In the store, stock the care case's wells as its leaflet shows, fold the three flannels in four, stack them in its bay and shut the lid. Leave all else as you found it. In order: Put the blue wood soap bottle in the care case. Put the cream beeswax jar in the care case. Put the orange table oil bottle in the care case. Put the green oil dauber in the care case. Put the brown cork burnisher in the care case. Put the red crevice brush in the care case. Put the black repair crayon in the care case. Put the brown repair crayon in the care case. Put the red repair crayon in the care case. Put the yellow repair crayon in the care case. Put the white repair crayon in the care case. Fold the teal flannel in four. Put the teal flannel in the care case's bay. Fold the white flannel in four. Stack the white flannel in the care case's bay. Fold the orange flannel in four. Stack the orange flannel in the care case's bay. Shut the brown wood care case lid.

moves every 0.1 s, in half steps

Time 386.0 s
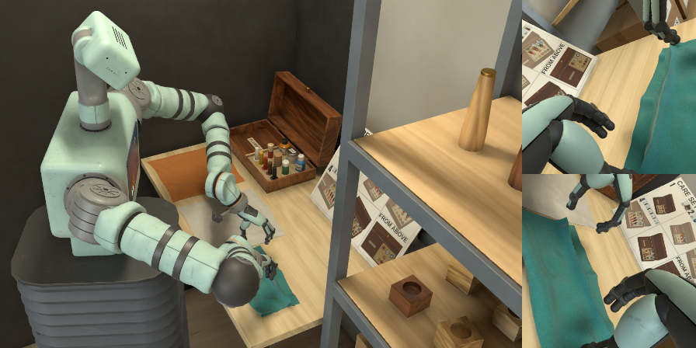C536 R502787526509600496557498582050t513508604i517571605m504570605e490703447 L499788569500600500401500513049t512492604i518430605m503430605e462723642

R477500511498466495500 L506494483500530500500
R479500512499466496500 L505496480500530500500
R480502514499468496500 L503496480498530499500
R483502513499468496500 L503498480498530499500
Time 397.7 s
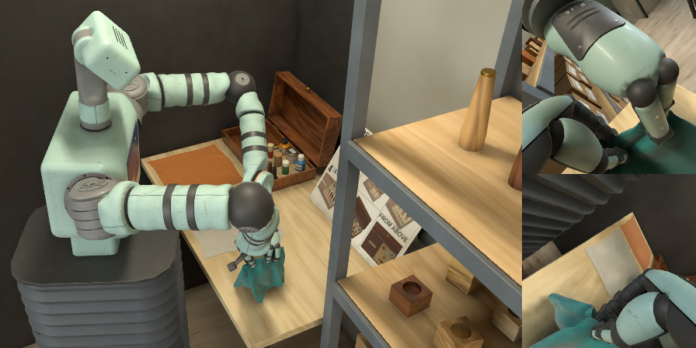C536 R496775533523597509455503589000t511529605i517541605m504543607e496673465 L508775537499600500455500589000t513470605i518457606m504459605e486692619

R506472483 L506470483e509466480
R505476487 L505476487e506472481
R503482492 L503480491e504482489
hold
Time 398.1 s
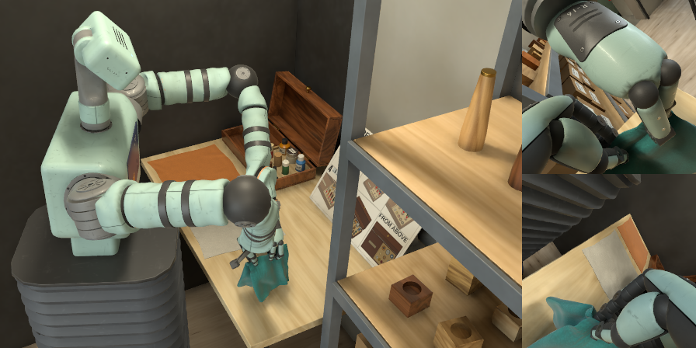C536 R497770530523597509455503589000t511529605i517542605m504543607e494668463 L510770534499600500455500589000t513470605i518457606m504459605e487686615

R498498499
hold
hold
hold
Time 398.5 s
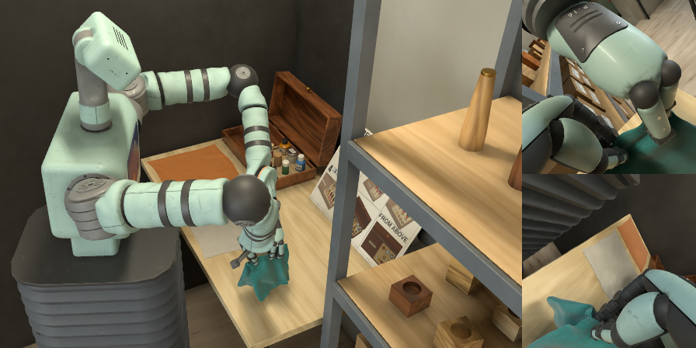C536 R497770530523597508455503589000t511529605i517542605m504543607e494668463 L510770534499600500455500589000t513470605i518457606m504459605e487686615

hold
hold
hold
hold
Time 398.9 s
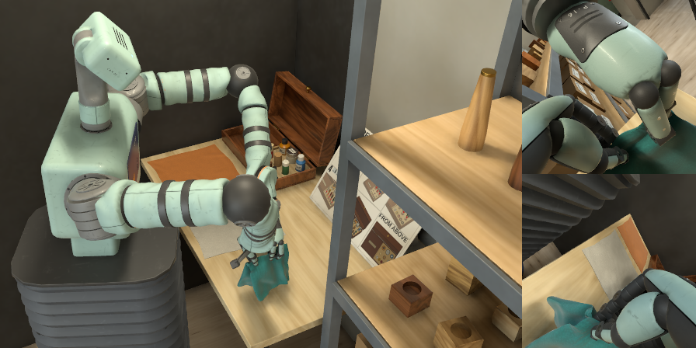C536 R497770530523597508455503589000t511529605i517542605m504543607e494668463 L510770534499600500455500589000t513470605i518457606m504459605e487686615

hold
hold
hold
hold
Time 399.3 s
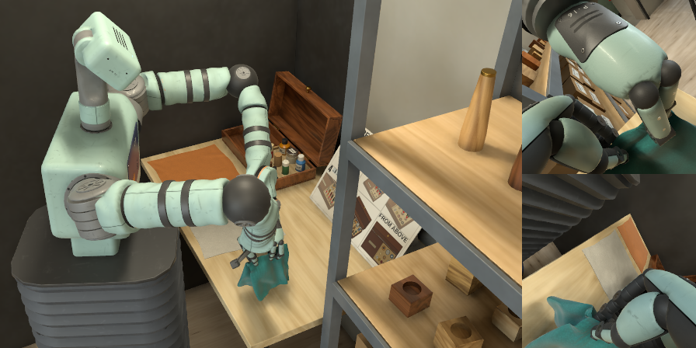C536 R497770530523597508455503589000t511529605i517542605m504543607e494668463 L510770534499600500455500589000t513470605i518457606m504459605e487686615

hold
hold
hold
hold
hold
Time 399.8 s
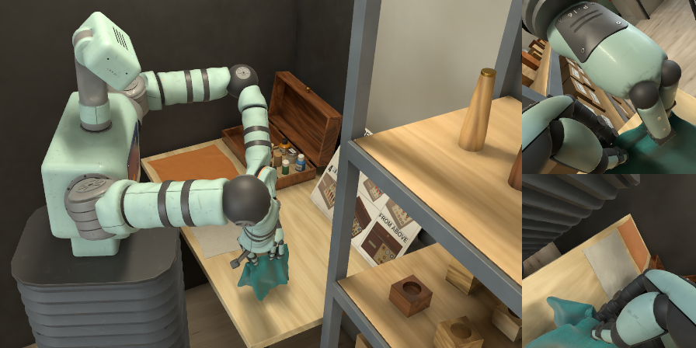C536 R497770530523597508455503589000t511529605i517542605m504543607e494668463 L510770534499600500455500589000t513470605i518457606m504459605e487686615

R494504506 L494504506
R491512514 L491512514
R489518520498500499500 L489520520
R487522525 L485524525
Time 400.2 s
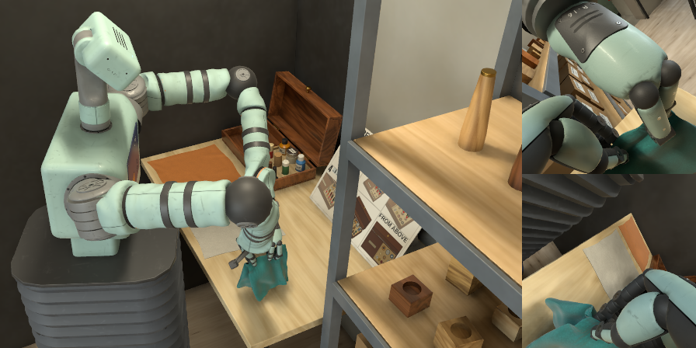C536 R496773532523597508455503589000t511529605i517541605m504543607e495671466 L508773536499600500455500589000t513470605i518457606m504459605e486689618

R483524530 L484522528501500498500
R480522533 L481520531
R480518533 L480518533
R480516535 L480516535
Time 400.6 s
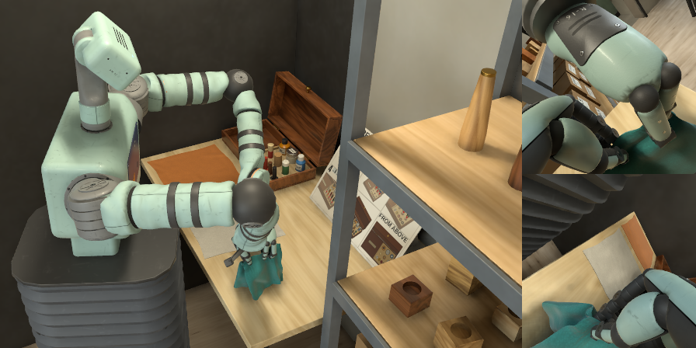C536 R492778539523597507455504589000t511529605i517542605m504543607e497676472 L505778543500600500455500589000t513470605i518457606m504459605e483694625

R480514535 L480516535
R480516535 L480516535
R482518534 L480518533
R483520532 L483520532
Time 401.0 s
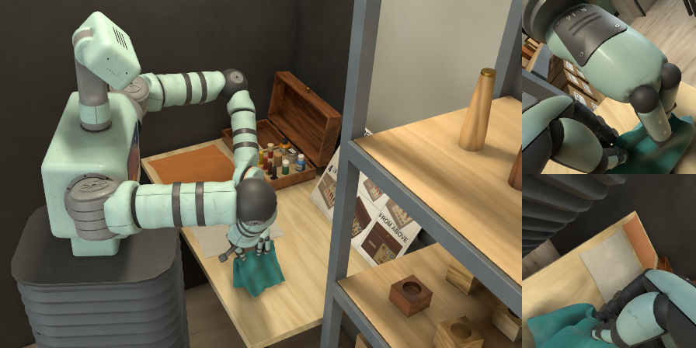C536 R489783547523597507455504589000t511529605i517542605m504543607e498682480 L501782551500600500455500589000t513470605i518457606m504459605e479698632

R481524530 L483524530
R482526528 L482526528
R485526526 L484528528
R483526526 L484528528
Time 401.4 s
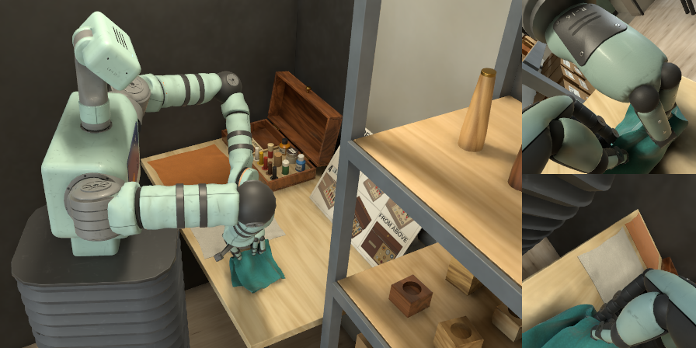C536 R485789554523597507455504589000t511529605i517542605m504543607e497689486 L498789558500600500455500589000t513470605i518457606m504459605e475703637

R483528526 L485528526
R485528526 L485528526
R485526526 L485528526
R483526526 L485524526
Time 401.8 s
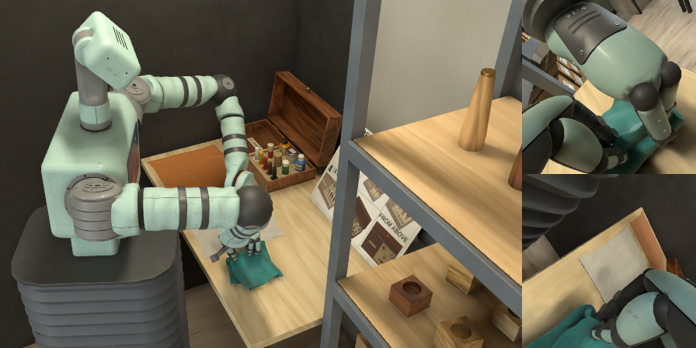C536 R482796560523597507455504589000t511529605i517541605m504543607e496696492 L494796564500600500455500589000t513470605i518457606m504459605e470707642

R483518526 L485516526
R485508526 L485508526
R487502521 L487502521
R489500513 L489500513
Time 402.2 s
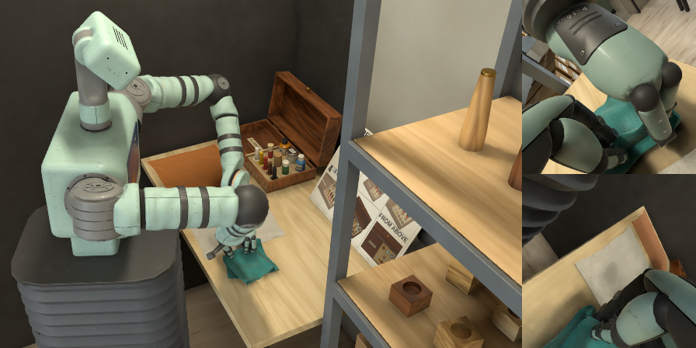C536 R479799566523597507455504589000t511529605i517541605m504543607e494699498 L491799570500600500455500589000t513470605i518457606m504459605e466709646

R494498506 L496498507
hold
hold
hold
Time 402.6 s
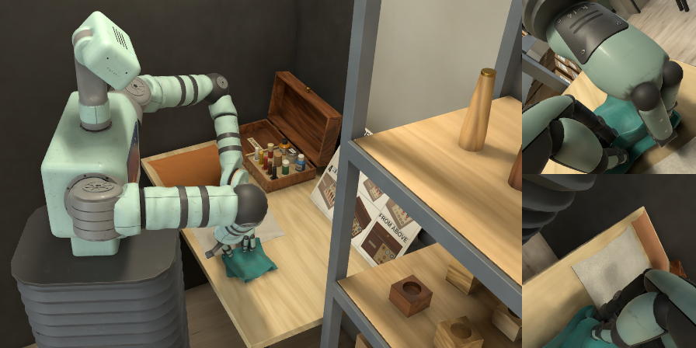C536 R479799567523597508455504589000t511529605i517541605m504543607e494700498 L491799571500600500455500589000t513470605i518457606m504459605e465708646

hold
Rt505531486
Rt504522491i499490495m500494496
Rt502505497i500505499m499507498
Rt502492499i501515500m499517500
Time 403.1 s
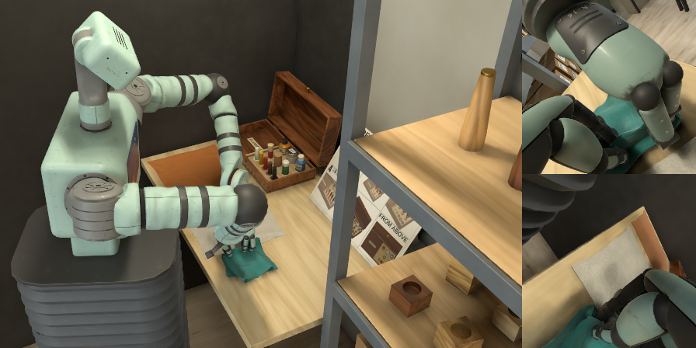C536 R479799567523597508455504589002t511531604i517544605m504546606e494700498 L491799571500600500455500589000t513470605i518457606m504459605e465708646

Rt502489499i501518500m500515499
Rt501487501i501515500m500511500
Rt500494500i500506500m500504499
Rm500501500
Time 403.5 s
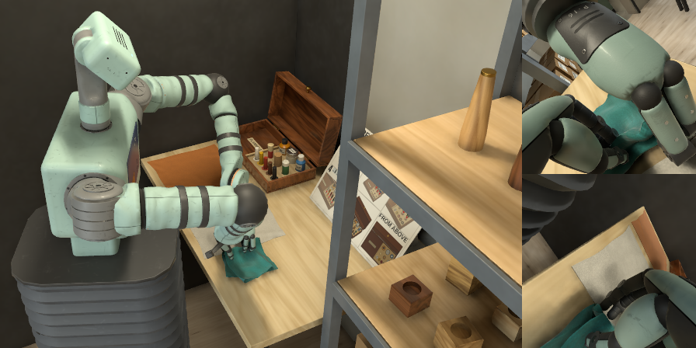C536 R478799567523597508455504589027t513520604i518559605m503559605e494700498 L491799571500600500455500589000t513470605i518457606m504459605e465708646

hold
Ri500499500
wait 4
R496494499
R493476496
R490456492
